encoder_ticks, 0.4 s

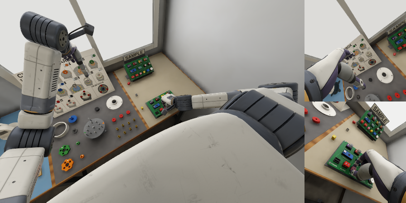R joints -10 67 -38 126 3 -52 71, 359 -297 33, 1 -1 -100, 100 -2 1, 0, tips 15 36 124, 17 56 125, 7 45 63, -10 43 56, -22 42 51. L joints 58 4 -39 95 17 -108 42, 606 18 337, 0 0 -100, -100 0 0, 96, tips 15 12 123, 21 -106 124, 4 -106 125, -13 -107 122, -28 -104 102. Torso joints 793. Base. Camera 104 -35 689, 44 -28 -86, -53 -85 0
1939,2812,1610,3482,2078,1454,2858,0,15,36,124,17,56,125,7,45,63,-10,43,56,-22,42,51,2704,2090,1602,3124,2236,819,2524,96,15,12,123,21,-106,124,4,-106,125,-13,-107,122,-28,-104,102,793,0,0,2048

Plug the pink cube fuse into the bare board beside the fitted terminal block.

1940,2810,1609,3474,2083,1461,2855,0,18,64,111,21,30,112,7,45,63,-11,43,56,-22,42,52,2707,2088,1602,3117,2236,821,2522,96,15,12,123,21,-106,124,4,-106,125,-13,-107,122,-28,-104,102,791,0,0,2048
